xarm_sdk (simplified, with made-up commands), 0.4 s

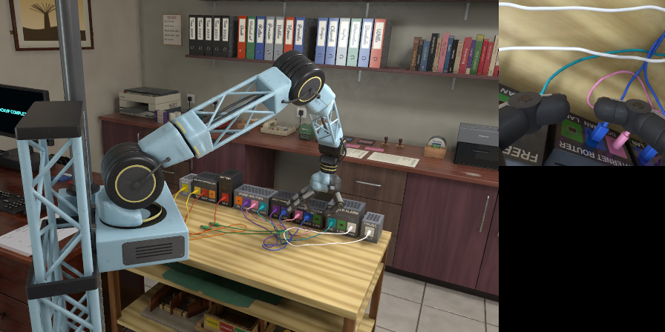R 769 299 905, -8 2 -100, -93 35 8, 20, tips 0 -23 158, 30 124 157, 0 21 160, -30 125 157. Base. Camera -5 -985 1565, 33 89 -31, 94 -34 4
arm.set_servo_cartesian([769.4, 298.5, 905.0, 175.4, -0.4, -110.5])
arm.set_gripper_position(114)
arm.move_thumb(0.0, -22.9, 157.9)
arm.move_index(30.3, 124.4, 156.8)
arm.move_middle(0.0, 20.8, 159.9)
arm.move_ring(-30.3, 124.9, 156.8)
base.move(0.0, 0.0, 0.0)

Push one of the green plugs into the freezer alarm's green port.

arm.set_servo_cartesian([685.9, 349.4, 905.0, 176.3, -0.5, -93.5])
arm.set_gripper_position(117)
arm.move_thumb(0.0, -22.9, 157.8)
arm.move_index(30.3, 124.4, 157.5)
arm.move_middle(0.0, 20.4, 159.8)
arm.move_ring(-30.3, 125.0, 157.0)
